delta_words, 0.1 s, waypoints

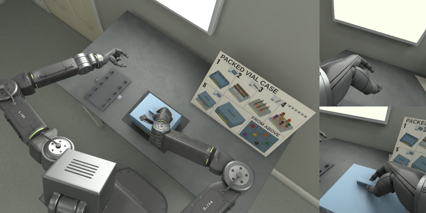R -13 989 354, -41 86 30, 67 6 74, 2, tips 13 28 104, 14 49 105, 6 36 54, -8 34 49, -18 33 45. L -155 952 600, 81 57 -12, -15 0 -99, 22, tips 13 -15 104, 12 -64 105, 5 -36 62, -8 -34 56, -18 -33 50. Base. Camera 1093, 0 93 37, 100 0 0

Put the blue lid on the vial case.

R down 5 near 4 tipaway 0 close 2t501515494i501484494m500500500r500500501l500500500 L right 0t500500500i500501500m500500500r500500500l500500500
